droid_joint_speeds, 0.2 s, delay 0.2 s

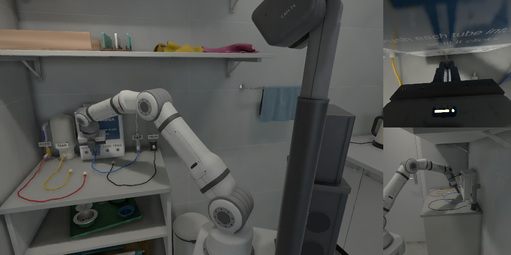R joints 17 39 70 -22 54 56, 720 -273 51, 20 -37 -91, -89 -46 0, 14. Torso joints 266. Base. Camera 45 600 488, 22 -93 -29, -97 -23 1

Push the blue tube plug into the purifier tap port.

[0.03, 0.07, -0.11, -0.03, 0.02, -0.03, 1.00, 0.000, 0.000, 0.000, 0.00]
